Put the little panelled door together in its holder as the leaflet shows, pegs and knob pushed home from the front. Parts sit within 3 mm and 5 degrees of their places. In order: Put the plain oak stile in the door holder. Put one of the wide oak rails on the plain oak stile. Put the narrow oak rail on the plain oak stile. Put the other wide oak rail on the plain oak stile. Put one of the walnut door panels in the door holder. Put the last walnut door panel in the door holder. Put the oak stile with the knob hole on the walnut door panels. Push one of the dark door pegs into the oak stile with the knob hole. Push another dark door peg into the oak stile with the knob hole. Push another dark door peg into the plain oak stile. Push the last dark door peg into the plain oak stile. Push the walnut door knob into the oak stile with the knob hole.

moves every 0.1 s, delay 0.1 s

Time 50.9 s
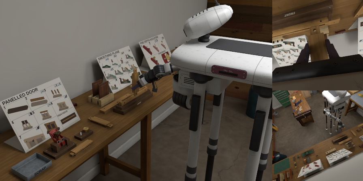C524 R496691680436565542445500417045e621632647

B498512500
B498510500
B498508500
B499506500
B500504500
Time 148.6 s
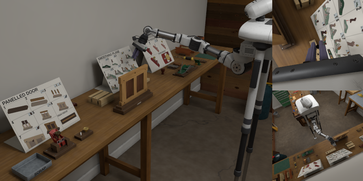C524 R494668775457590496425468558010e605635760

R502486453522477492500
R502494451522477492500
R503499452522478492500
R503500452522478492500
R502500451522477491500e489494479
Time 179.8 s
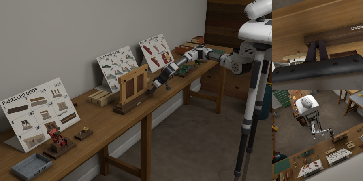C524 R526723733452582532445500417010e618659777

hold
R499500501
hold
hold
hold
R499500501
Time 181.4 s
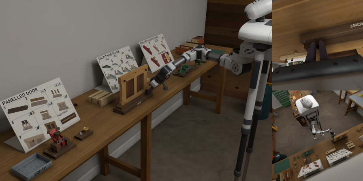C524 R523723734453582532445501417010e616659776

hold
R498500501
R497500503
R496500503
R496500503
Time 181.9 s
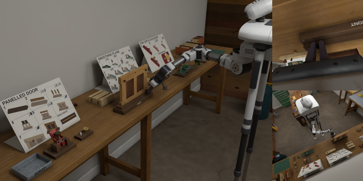C524 R521723735453582532445501416010e616659776

R496500502
R497500502
R497500502
R496500503
R496500503
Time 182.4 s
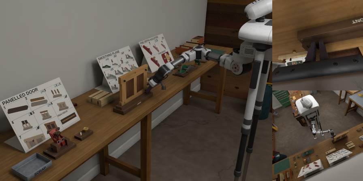C524 R519723737453582532445501416010e615659776

R496500503
R496500502
R496500502
R496500503
R500500500
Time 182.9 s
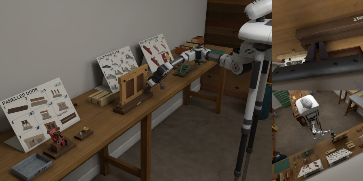C524 R518723737453583532445501416010e615659775

hold
hold
hold
hold
hold
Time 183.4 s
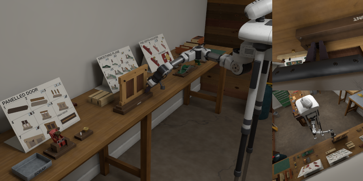C524 R518723737453582532445501416010e615659775

hold
R500500500500500500522
hold
hold
hold
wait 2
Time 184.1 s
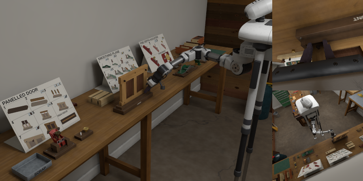C524 R518723737453582532445501416032e615659775

hold
R507500496
R515500490
R521499489499501501500
R524497493497503502500
R520494507492509504500
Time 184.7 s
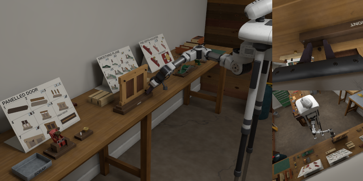C524 R525722734452582531444499417032e619659778

R514490522487515507500
R511489529483520510500
R510490529480522511500e535522518
R508491528480523511500e535525516
R506492527480523511500e530524511
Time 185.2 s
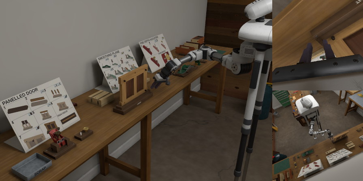C524 R532717746448583523423468444032e636667788

R503492526480523512500e528525508
R501493525480524512500
R500495525481524511500
R498496524481523511500
R495496524480523512500
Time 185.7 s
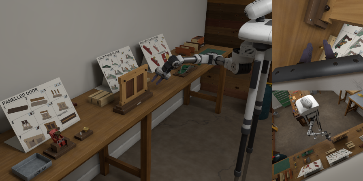C524 R533713760441579517420440499032e648680791

R494497524480523512500
R493498523481523511500
R492499523481523511500
R491499523480523512500
R490499523480523512500e500528489
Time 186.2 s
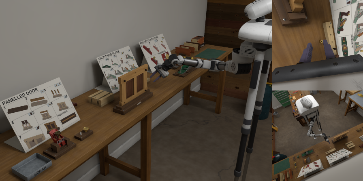C524 R528711773432572516445436554032e653694788

R490500524481523511500
R489500524481523511500
R489499525481524512500
R489499526481524512500
R489500528480523511500
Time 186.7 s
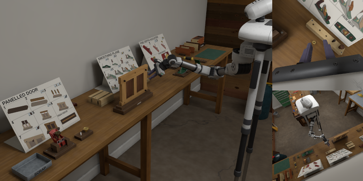C524 R522710786426563521490458590032e650706781

R488500530480523511500
R488499530482522511500
R488499530485520510500
R490499526488515508500
R492500520491511505500
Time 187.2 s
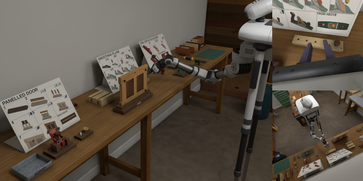C524 R516710803424558530532493594032e643709777

R495500512495506503500
R498499504
hold
hold
R497511504501501500500
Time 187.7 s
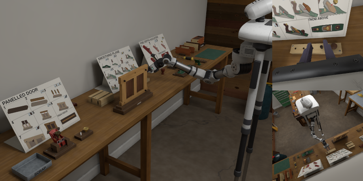C524 R514710807425558532539501592032e642709777

R494522507
R493525507
R493522506
R494519504
R495517503
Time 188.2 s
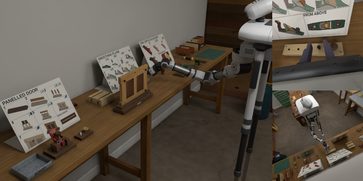C524 R510721810425557533540500592032e640711774

R497510502
hold
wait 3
R500500500500500500468
hold
hold
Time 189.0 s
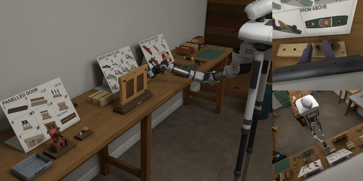C524 R509724811425557533540500592032e639712774

hold
hold
hold
R500495500
R500484500
